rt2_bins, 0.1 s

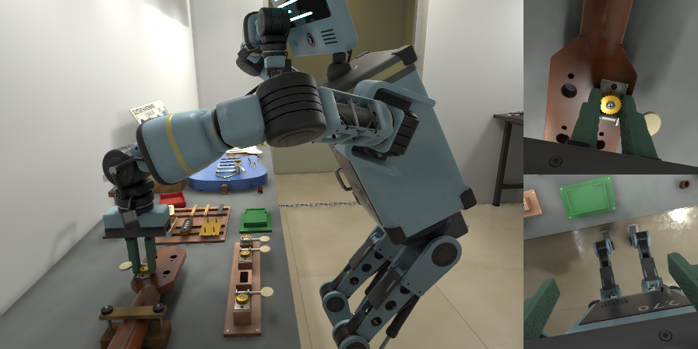R 296 16 339, 0 0 -100, 0 -100 0, 110. L 594 389 65, 1 1 -100, 100 -4 1, 19. Base. Camera 376 1026 430, -3 -96 -28, -100 4 -4

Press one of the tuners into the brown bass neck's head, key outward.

0 128 128 128 128 128 128 0 128 128 126 128 128 128 255 128 128 128
